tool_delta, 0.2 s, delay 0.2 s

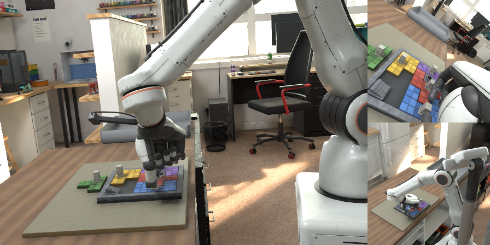R -95 342 904, 0 100 7, 12 -7 99, 15, tips 24 39 154, 26 91 156, 9 61 100, -14 57 88, -30 54 79. Camera 389, -2 21 98, 100 7 0

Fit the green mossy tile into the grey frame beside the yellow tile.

R541519470502500496506t500498500i498506500m500501505r500500505l501500504
